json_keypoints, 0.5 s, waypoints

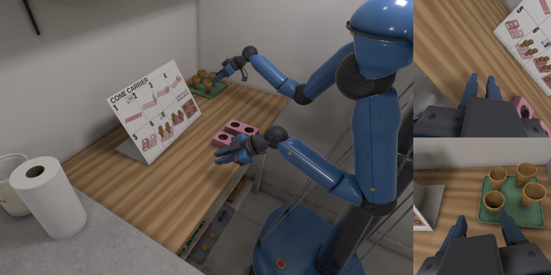R 711 -246 987, 72 15 -68, 21 -98 1, 63. L 410 260 960, 76 23 -60, 52 -78 35, 20. Base. Camera 110 835 1591, 40 -66 -64, -85 -52 0
{"right": {"points": [624.4, -263.8, 1068.5, 702.0, -205.4, 986.6, 719.2, -287.0, 987.3]}, "left": {"points": [319.0, 231.5, 1032.4, 420.7, 244.2, 966.9, 400.0, 275.2, 952.9]}, "base": [0.0, 0.0, 0.000]}

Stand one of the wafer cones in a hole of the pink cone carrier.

{"right": {"points": [623.3, -262.2, 1069.5, 701.1, -204.0, 987.6, 718.3, -285.6, 988.4]}, "left": {"points": [317.9, 233.0, 1032.4, 419.7, 245.6, 967.0, 399.0, 276.5, 952.9]}, "base": [29.2, -35.9, 0.024]}
